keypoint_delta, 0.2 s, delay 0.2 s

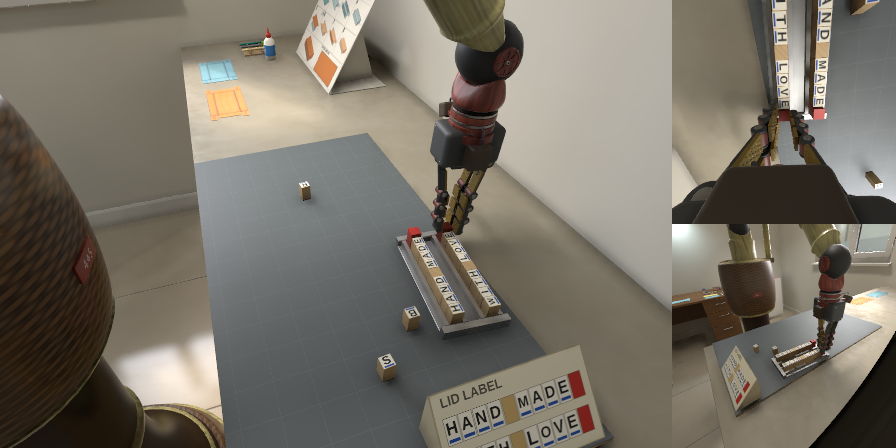R 182 454 537, -3 100 -1, -98 -4 -21, 17. Camera 522, -1 65 76, 100 2 0

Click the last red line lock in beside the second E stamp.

R501498500492500498509501502
